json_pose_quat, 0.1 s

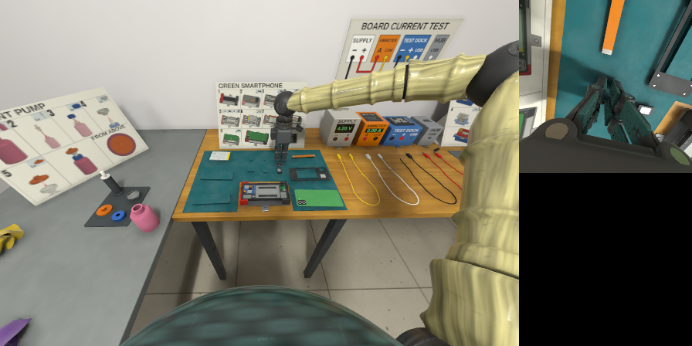R 744 -130 849, 0 0 -100, -100 3 0, 9. Head -3 43. Camera 133 -5 1320, 73 -4 -68, -5 -100 0
{"arm": {"position": [0.744, -0.130, 0.849], "rotation": [0.000, -0.696, 0.718, 0.001], "gripper": 0.009}, "head": [-0.052, 0.750]}

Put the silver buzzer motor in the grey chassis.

{"arm": {"position": [0.742, -0.129, 0.867], "rotation": [0.000, -0.696, 0.718, 0.000], "gripper": 0.006}}
